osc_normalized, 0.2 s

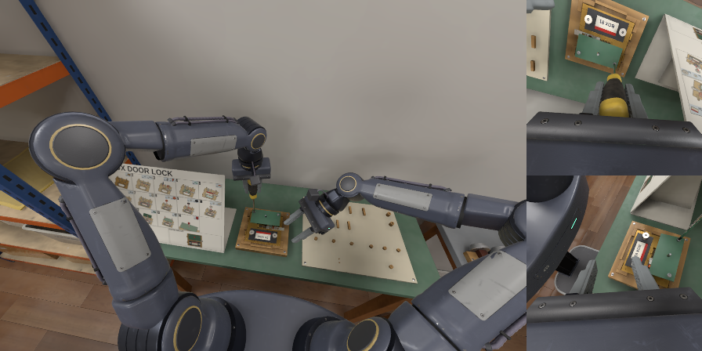R 346 -38 1016, -31 64 -70, 90 44 0, 52. L 449 104 1073, 1 0 -100, -22 97 0, 31. Base. Camera 51 11 1589, 66 10 -74, 14 -99 0

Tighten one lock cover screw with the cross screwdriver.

[0.000, 0.000, 0.000, 0.000, 0.000, 0.000, 0.05, 0.003, 0.005, 0.025, 0.001, 0.004, 0.026, 1.00, 0.000, 0.000, 0.000]
